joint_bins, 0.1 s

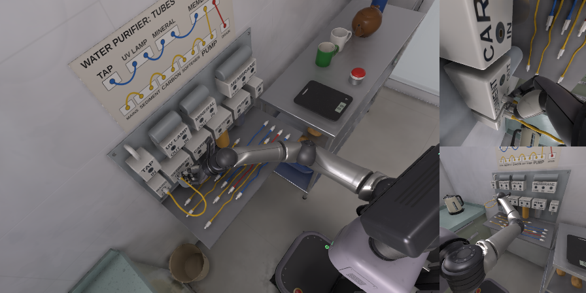R joints 78 9 119 73 62 55 13, 646 168 1004, 68 73 5, -1 8 -100, 0, tips 10 33 103, 13 53 106, 6 38 52, -8 36 47. Torso joints 671. Base. Camera 211 270 1786, 43 -31 -85, -75 -65 -15

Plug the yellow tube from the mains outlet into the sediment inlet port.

128 129 128 131 127 128 130 0 128 128 128 128 128 128 128 128 128 128 128 128 128 128 128 128
